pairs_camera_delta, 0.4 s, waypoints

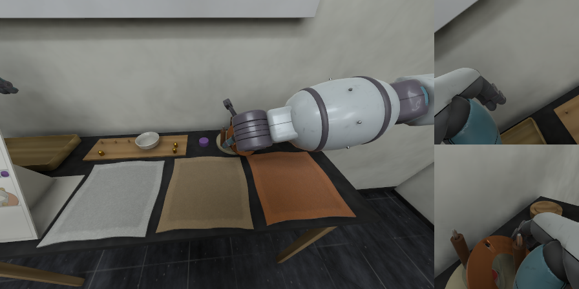R 94 -19 585, -34 29 89, 85 -31 42, 119, tips 21 -15 150, 30 139 147, 5 135 152. L -597 -116 362, 0 74 67, 9 67 -74, 119, tips 21 13 152, 30 -130 154, 6 -130 154. Base. Head -5 42. Camera 415, 0 -74 -67

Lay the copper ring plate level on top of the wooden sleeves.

R: position x=+5 y=-13 z=-10 rotation rx=-0.1 ry=+0.0 rz=+0.0 grip=-3 thumb thumb_x=+0 thumb_y=+19 thumb_z=+4 index index_x=-1 index_y=-13 index_z=+4 middle middle_x=+1 middle_y=-10 middle_z=+2 | L: position x=+0 y=+0 z=+0
